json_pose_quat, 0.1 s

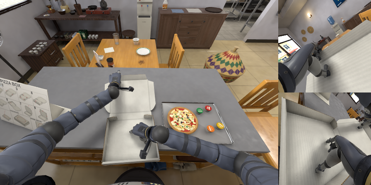R 342 15 12, 0 0 -100, 56 83 0, 74, tips 14 -14 122, 15 106 124, 7 44 74, -10 40 66, -21 39 59. L 707 165 108, 57 5 -82, -82 -9 -57, 28, tips 16 -19 106, 16 -80 109, 6 -43 74, -10 -40 66, -22 -39 59. Base. Camera 126 2 680, 64 2 -77, 4 -100 0
{"right": {"position": [0.342, 0.015, 0.012], "rotation": [0.001, 0.291, 0.957, 0.002], "gripper": 0.074, "thumb": [0.014, -0.014, 0.122], "index": [0.015, 0.106, 0.124], "middle": [0.007, 0.044, 0.074], "ring": [-0.010, 0.040, 0.066], "little": [-0.021, 0.039, 0.059]}, "left": {"position": [0.707, 0.165, 0.108], "rotation": [0.220, -0.709, 0.639, -0.202], "gripper": 0.028, "thumb": [0.016, -0.019, 0.106], "index": [0.016, -0.080, 0.109], "middle": [0.006, -0.043, 0.074], "ring": [-0.010, -0.040, 0.066], "little": [-0.022, -0.039, 0.059]}, "base": [0.000, 0.000, 0.000]}

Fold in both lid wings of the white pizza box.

{"right": {"position": [0.341, 0.013, 0.002], "rotation": [0.000, 0.292, 0.956, -0.001], "gripper": 0.059, "thumb": [0.018, -0.007, 0.124], "index": [0.017, 0.106, 0.124]}, "left": {"position": [0.693, 0.163, 0.091], "rotation": [0.260, -0.694, 0.627, -0.239], "gripper": 0.027, "thumb": [0.016, -0.016, 0.107], "index": [0.017, -0.073, 0.106], "middle": [0.006, -0.044, 0.075], "little": [-0.021, -0.039, 0.059]}}
